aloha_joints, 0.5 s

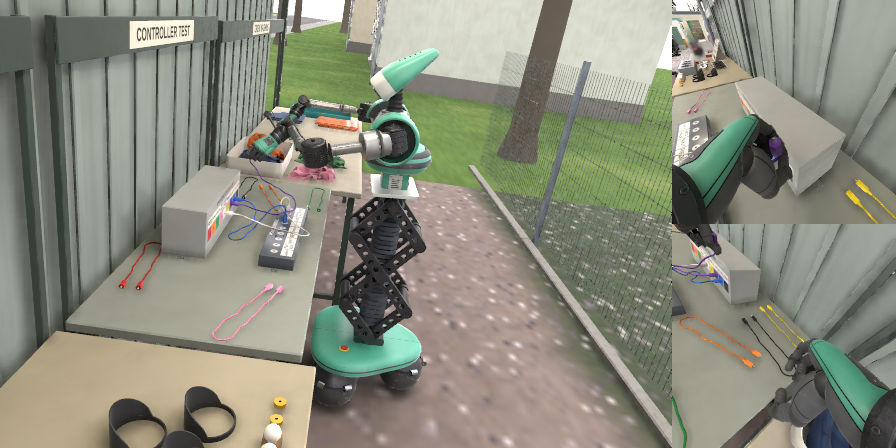R joints 64 79 -59 81 117 -67 -29, 492 -417 1031, -15 26 -95, 87 49 -1, 16, tips 17 25 107, 17 68 108, 6 44 75, -10 41 66, -21 39 60. L joints 77 15 -80 88 21 -109 144, 595 41 1042, 58 -8 -81, -27 -96 -10, 0, tips 17 -41 106, 19 -50 108, 6 -45 62, -10 -43 56, -22 -42 50. Torso joints 316. Base. Camera 220 2181 1646, -1 -93 -36, -99 -4 13
[1.349, 0.255, -1.399, 1.532, 0.367, -1.909, 2.513, 0.00, 0.017, -0.041, 0.106, 0.019, -0.050, 0.108, 0.006, -0.045, 0.062, -0.010, -0.043, 0.056, -0.022, -0.042, 0.050, 1.123, 1.375, -1.032, 1.420, 2.034, -1.169, -0.509, 0.17, 0.017, 0.025, 0.107, 0.017, 0.068, 0.108, 0.006, 0.044, 0.075, -0.010, 0.041, 0.066, -0.021, 0.039, 0.060, 0.316, 0.000, 0.000, 0.000]

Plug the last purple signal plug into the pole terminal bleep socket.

[1.350, 0.248, -1.400, 1.522, 0.367, -1.905, 2.511, 0.00, 0.019, -0.052, 0.099, 0.023, -0.038, 0.099, 0.006, -0.045, 0.062, -0.010, -0.044, 0.056, -0.022, -0.042, 0.051, 1.123, 1.368, -1.032, 1.409, 2.034, -1.171, -0.515, 0.17, 0.016, 0.025, 0.106, 0.017, 0.068, 0.108, 0.006, 0.044, 0.075, -0.010, 0.041, 0.066, -0.021, 0.040, 0.059, 0.316, -0.067, 0.077, 0.000]
